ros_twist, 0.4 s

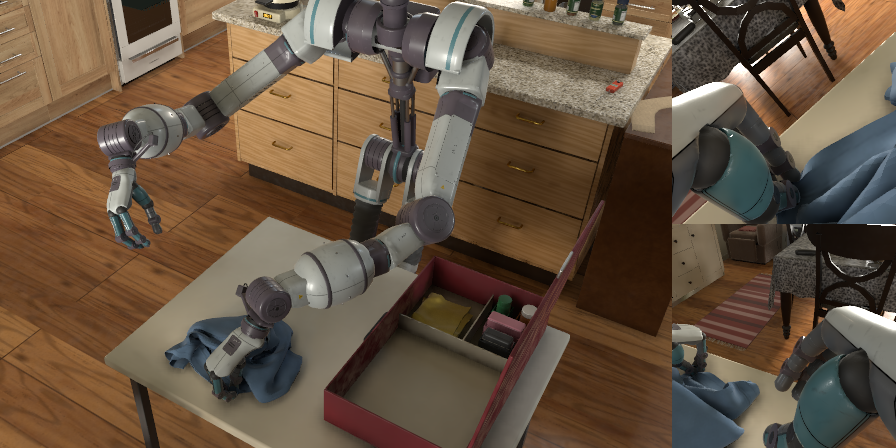R 770 -270 251, -8 52 -85, 99 14 0, 36, tips 21 30 153, 30 86 154, 6 87 154. L 903 61 22, -1 0 -100, -97 24 1, 0, tips 22 -46 153, 31 -63 155, 6 -61 154. Base. Camera 1746 852 1360, -68 -41 -60, -52 85 1

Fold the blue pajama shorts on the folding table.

right_twist: {linear: {x: 0.000, y: 0.000, z: 0.000}, angular: {x: 0.00, y: 0.00, z: 0.00}}
right_gripper: {position: 0.036}
right_thumb: {thumb_x: 0.000, thumb_y: 0.000, thumb_z: 0.000}
right_index: {index_x: 0.000, index_y: 0.000, index_z: 0.000}
right_middle: {middle_x: 0.000, middle_y: 0.000, middle_z: 0.000}
left_twist: {linear: {x: -0.006, y: 0.000, z: 0.038}, angular: {x: 0.00, y: 0.00, z: 0.00}}
left_gripper: {position: 0.000}
left_thumb: {thumb_x: 0.000, thumb_y: 0.000, thumb_z: 0.000}
left_index: {index_x: 0.000, index_y: 0.000, index_z: 0.000}
left_middle: {middle_x: 0.000, middle_y: 0.000, middle_z: 0.000}
cmd_vel: {linear: {x: 0.000, y: 0.000}, angular: {z: 0.000}}
